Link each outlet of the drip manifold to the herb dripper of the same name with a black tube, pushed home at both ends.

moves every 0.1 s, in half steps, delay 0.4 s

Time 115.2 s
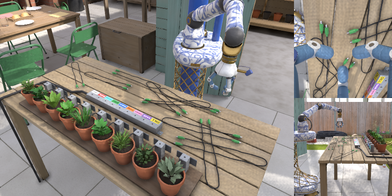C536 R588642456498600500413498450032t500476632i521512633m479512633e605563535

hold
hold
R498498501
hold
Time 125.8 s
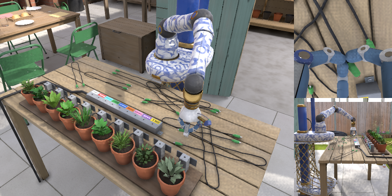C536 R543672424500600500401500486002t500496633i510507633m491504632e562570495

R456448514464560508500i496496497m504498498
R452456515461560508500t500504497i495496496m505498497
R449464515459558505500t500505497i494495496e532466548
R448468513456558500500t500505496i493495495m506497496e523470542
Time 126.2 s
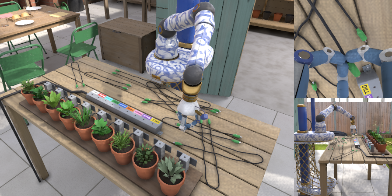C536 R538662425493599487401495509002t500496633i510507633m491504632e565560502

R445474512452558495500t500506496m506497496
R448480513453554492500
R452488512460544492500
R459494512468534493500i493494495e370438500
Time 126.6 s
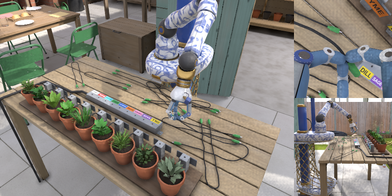C536 R527653428479590462415503553001t500496633i510507633m492504632e571551512

R464490508471528494500t500505497i494495496e367454497
R460488506461530491500t500503498i496496497m503499498e393478495
R457498509450536485500i497497498e417500483
R451512508443538479500i496496497
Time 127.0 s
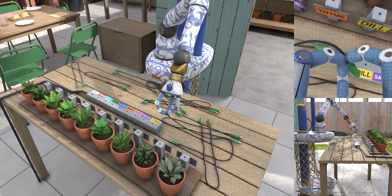C536 R517650430469579446436525573000t500496633i510507633m492504632e562542515

R451528508440534474500t500504497i495496496m505498497
R463538507452524478500t500505497i494495496m505497497
R479540505476512487500t500505496i494495495m506497496
R491530504t500505497i494495496m505497497
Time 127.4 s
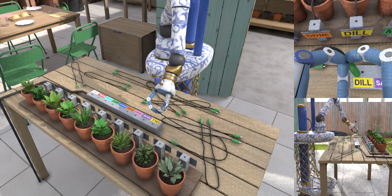C536 R508649432460562433459554574001t500496633i510507633m492505632e538537513

R497514502t500503498i497497497m503499498
hold
hold
hold
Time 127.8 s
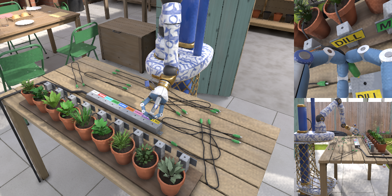C536 R501657433456547424477576560000t500496633i510507633m492504632e528548502

Ri496496498m503498498
hold
hold
hold
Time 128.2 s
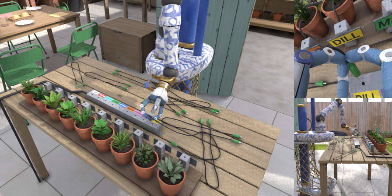C536 R501657433456547424477576560002t500496633i510507633m492505632e528548502

hold
R501500502
R502502506
R503504508
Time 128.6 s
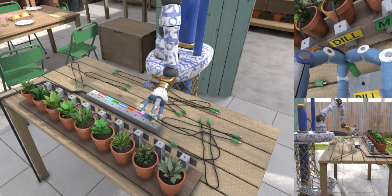C536 R501657433456547424477576560002t500496633i510507633m491505632e528548502

R504506509
R503508508
R502508506
R502508506
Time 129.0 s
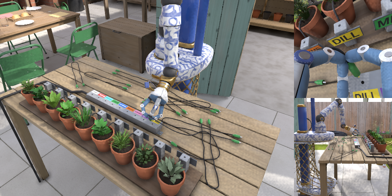C536 R501657434456547424477576560002t500496633i510507633m491505632e528548502

R502510503
R502510499
R500510497
R502508499
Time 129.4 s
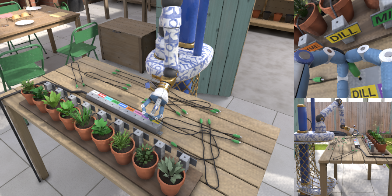C536 R502659435456547424477576560002t500496633i510507633m491505632e528549501

R502506499
R502506499
R500508497
R500508497
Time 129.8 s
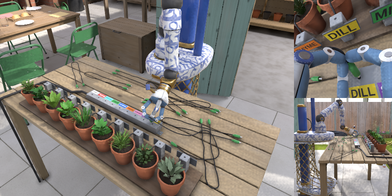C536 R502662435456547424477576560002t500496633i510507633m491505632e528551499

R502508499
R502508499
R502508499
R502508499
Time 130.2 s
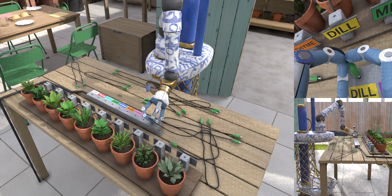C536 R502663435456547424477576561002t500496633i510507633m491505632e528553499

R500498500t500505497i495496496m505498497
R500496503
hold
hold
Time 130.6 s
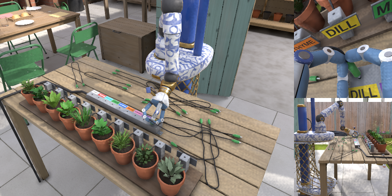C536 R503665434456547424477576560002t500495633i510506633m491504632e528554497

hold
hold
R501502502t500504497i496497497m503499498
R501504502
hold
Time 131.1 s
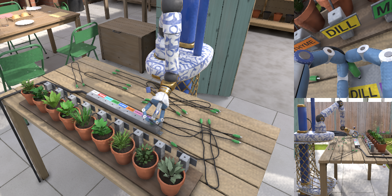C536 R503664434456547424477576560001t500496633i510507633m492504632e528554498

Ri495497496m504498498
Rt500505496i494496496m505498497
Rt500506496i493496495m506497496
R501502502502500499500
R501502504513500493500m505498497
R502500506525500487500t500505497i495497496m504498498
R503500508530500483500m504499498
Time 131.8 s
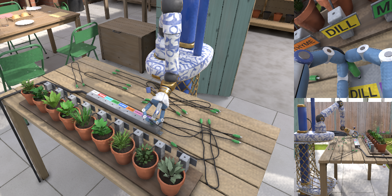C536 R503665434456547424477576560001t500496633i510506633m492504632e528554497

R503500508532500482500t500504497i495498497
R503500508533500481500i495498497m503499498
R506500508533500481500
R506502508533500481500i496499497
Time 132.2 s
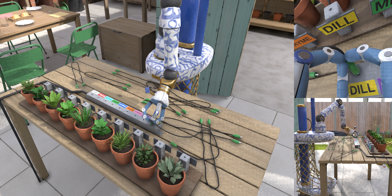C536 R503665436460561432483568571001t500495633i511505633m492504632e527548502

R506506508533500481500
R507508507532500479500t500504498
R510506503532498479500m503500499e613534483
R510504500530498481500e585544478
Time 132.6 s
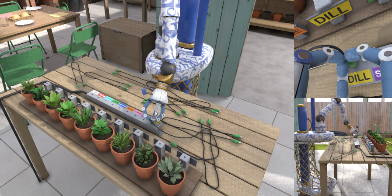C536 R504665438470580449491551585001t500495633i511505633m492504632e529542507

R504506502532500482500i496499499m502500499
R502508503532500482500
R501508502533500484500
R498510501534500483500
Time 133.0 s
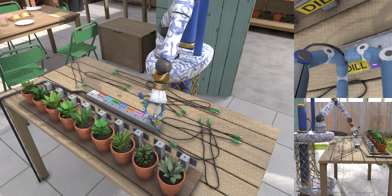C536 R505666439481592466495534594000t500496632i511505632m492503632e545545506

R498512501532500482500
R500512503519500489500
hold
hold
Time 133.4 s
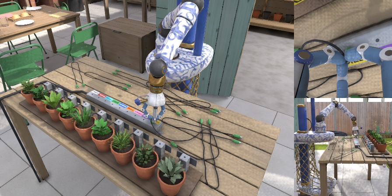C536 R506666440493599488498512599001t500496632i512504632m492503632e551554500

hold
Rt500504498i493499498m505498498
R504514502t500509494i487495493m511495492
R504518502t500514489i480491486m518491485
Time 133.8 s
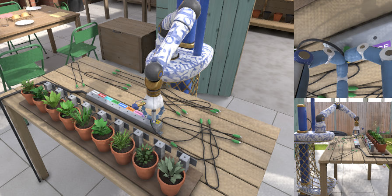C536 R506666440499600499499501600002t500496632i512504631m491504632e547559496

R502520503t500516487i478490483m521490482
R501524502
R502526503
R504526502
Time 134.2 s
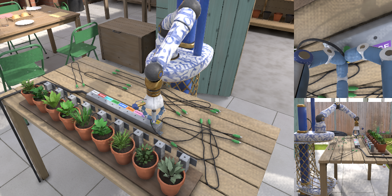C536 R506667440499600499499501600002t500496632i512504631m491504631e547559496

R505524504
Rt500514490i480491486m518491485
Rt500511493i485493490m516492489
Rt500509495i488495493m513494492
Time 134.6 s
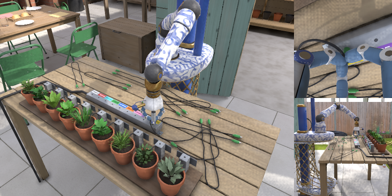C536 R505668440499600499499501600000t500498630i511505630m492502630e547560495

Rt500506497i491497496m510496495
Rt500505498i493498497m508497496
R505516504t500499500i497501499m503500498
R504510502t500487502i505506502m494505501
R501504502t500480503i511509504m489508503
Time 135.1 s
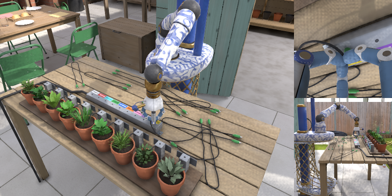C536 R505668440499600499499501600000t500498630i509503629m492503630e547560495

R501496502t500479503i512510505m489508503
R500494500i512511506
R500494500t500496500i510510505
R498490501i505506502
R502486503i499500500
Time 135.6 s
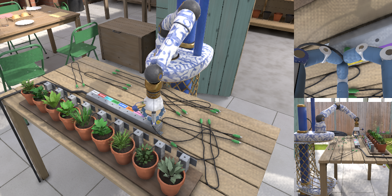C536 R506668440499600500499500600017t500483632i514504629m485508631e547560495

R506480508i497498499
R509472513
R515464511500496500500
R522456504500486500500
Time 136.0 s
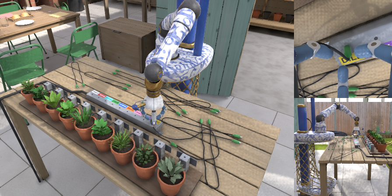C536 R506666440500600500499500600035t500476633i524515634m479512633e547559496

R536446482498466501500
R551440458497444500500i500499500
R557450439496434501500
R556464428494432502500
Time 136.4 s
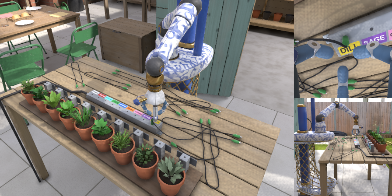C536 R508660442500600499496501600033t500476633i521513633m479512633e549553500

R554480422495432503500
R554492417495432503500
R553508415494432502500
R549522418494434502500
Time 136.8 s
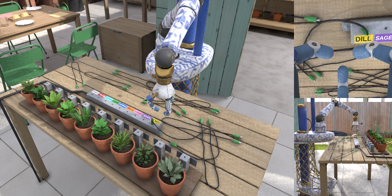C536 R519648432500600497456503590032t500476633i521512633m479512633e550552501

R544542421495436503500
R540558429495442503500
R526558454494464502500
R511546477
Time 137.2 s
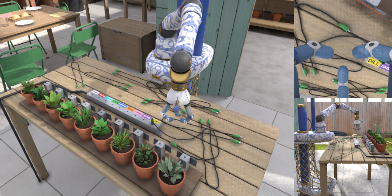C536 R530647416500600495421503561032t500476633i521512633m479512633e548560495

R503526493
R499510498499500498500
R500502500
hold
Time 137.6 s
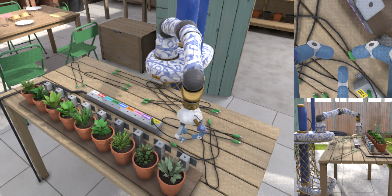C536 R538658401499600492403501525032t500476633i521512633m479512633e544580486

R498498501
R494500509
R490502520500502500500
R483508532501506502500
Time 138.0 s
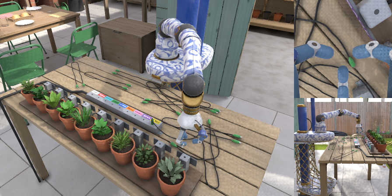C536 R538661400500600492403502524032t500476633i521512633m479512633e544583486

R479518540501510502500e523464515
R481530536501514504500e524478513
R484540529501516504500e518494504
R488548521502514503500
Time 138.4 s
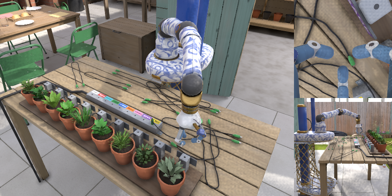C536 R537661402500600491403502525032t500476633i521512633m479512633e545579487

R492554513502512503500
R496556505500508503500
R500552503500506503500
R498538501
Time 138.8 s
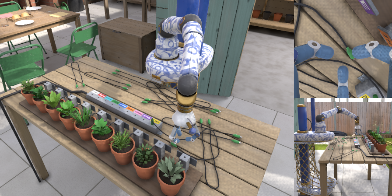C536 R533669410497600492406500535032t500476633i521512633m479512633e550575489

R498524501
R498510501
R500504500
hold
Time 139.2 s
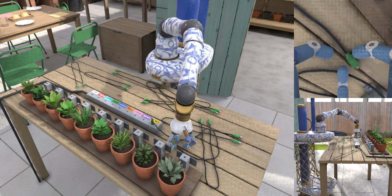C536 R532681412494600493409498541032t500476633i521512633m479512633e551581487

hold
Rt500503500i497499500m502499500
Rt500505500i495498500m504498500
Ri495498500
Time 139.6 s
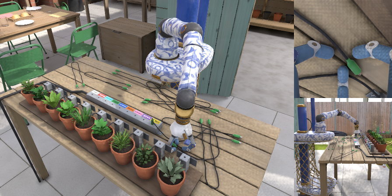C536 R532683412494600493409498541032t500476633i521512633m479512632e550582487

Rt500504500i495497500m504497500
Rt500503500i495497500m504497500
Rt500503500i495497500m504497500
Rt500504500i495497500m504497500
Rt500504500i495497500m504497500
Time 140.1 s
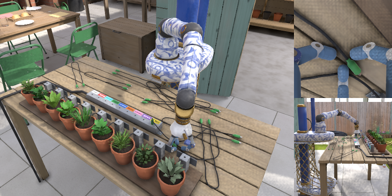C536 R532683412494600493409498541023t500481633i516510633m483510632e550582487

Rt500504500i495497500m504497500
Rt500505500i500500499m504498500
Rt500505500m505498500
Rt500505500m505498500
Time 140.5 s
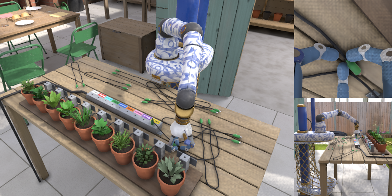C536 R532683412494600493409498541013t500485633i511507633m486508633e550582487

Rt500505500m505497500
Rt500506500m505497500
Rt500506499m505497499
Rt500506499m505497499
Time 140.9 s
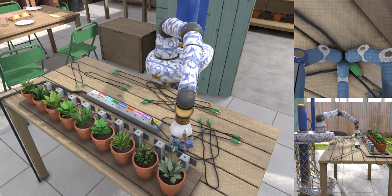C536 R532683412494600493409498541007t500490633i511507633m490506633e550582487

Rt500505499m505497499
Rm505496499
Rm506495498
Rt500505496i496497498m505496496
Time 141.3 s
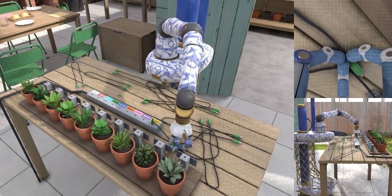C536 R532683412494600493409498541002t500495634i512508633m494504634e550582487

Rt500507494i493496495m507494493
Rt500509493i492495494m509493491
R498502501
R501494502
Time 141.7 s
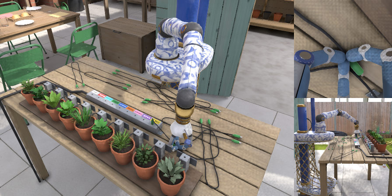C536 R532682412494600493409498541001t500495635i512507633m495505635e550582487

R501484502m509493493
R502470499t500507496i495496497m507494495
R502460496t500505496i497497498m505495496
R504456495
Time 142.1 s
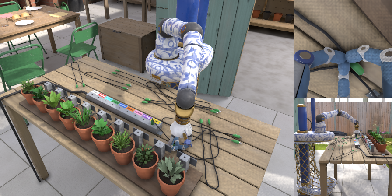C536 R532682412494600493409498541000t500496634i510507632m495505634e550582487

R505458497
R503472498
hold
hold
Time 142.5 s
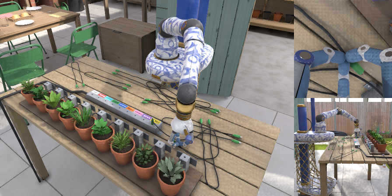C536 R532676412494600493409498541000t500496635i511507633m494505634e551578488

hold
R496480501498502501500
R488456501494508502500
R473432500481522504500
R457420499469536505500
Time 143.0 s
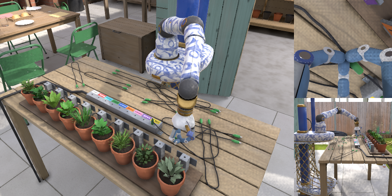C536 R533671411494600493409498541001t500495635i511507633m494505634e551575489

R446420500462544505500t500507496i496497497m506495495
R440428499458546503500t500507495i495497496m507494494
R434436498454548501500t500508495i494496496m508494494
R432444497452546498500t500508494m509494493
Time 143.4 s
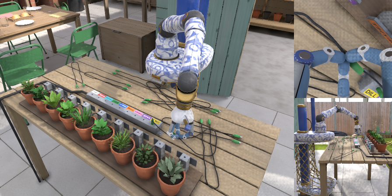C536 R530662410492599486412499548001t500495635i511507633m494505634e552568492

R430454496448544493500i493495495m509493493
R428464495446542490500t500509494
R427478498449538487500
R427486498449536487500t500508494e369466513
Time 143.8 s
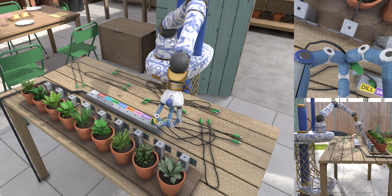C536 R516646409480590461433517573000t500496635i511507633m494505634e556553502

R430502496448532486500e355492501
R437524491443528482500t500507495i494496496m508494494e358526484
R455534493457518484500e398540477
R479538495480506492500t500508494m508493493
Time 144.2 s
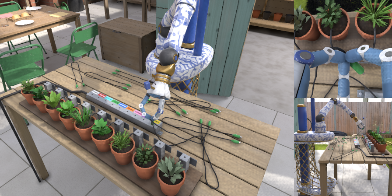C536 R498638408468568434464555575000t500496635i510507633m495505634e536541509

R494528499t500507495m508494494
Rt500506495i496497497m506495495
Rt500505496i497497498m505495496
hold
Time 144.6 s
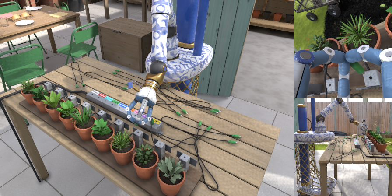C536 R486642407461548421483581557000t500496635i511507633m495505634e515547505

hold
hold
R500500500
hold
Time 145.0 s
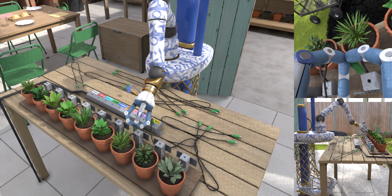C536 R486645407462547420483581556000t500496635i511507633m494505634e515548504

hold
R501502504
R503506508
R503506508
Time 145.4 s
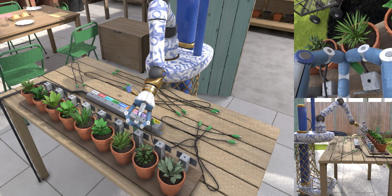C536 R486645407462547420483581556001t500496635i511507633m494505634e515548504

R503506508
R503508508
R502508506
R503510505
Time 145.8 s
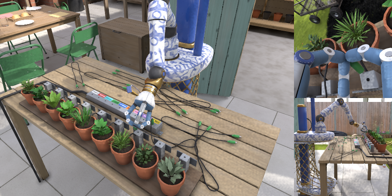C536 R487646408462547420483581556001t500496635i511507633m494505634e514548504

R503510505
R502510503
R500510500
R502510499
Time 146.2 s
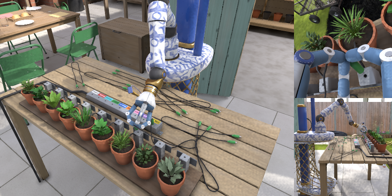C536 R487648409462547420483581556001t500496635i511507633m494505634e514549503

R503508498
R502506499
R500506497
R500508497
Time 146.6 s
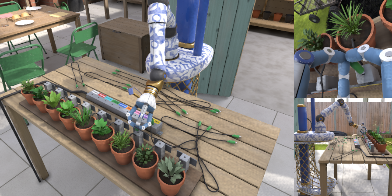C536 R488650410462547420483581556001t500496635i511507633m494505634e514550503

R502510499
R502510499t500507495i495498496m506495495
R500496503m507494495
hold
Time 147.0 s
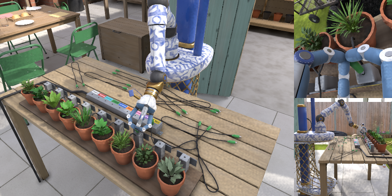C536 R488651409462547420483581556001t500495635i511506633m494505634e514552501

hold
hold
hold
R500500500
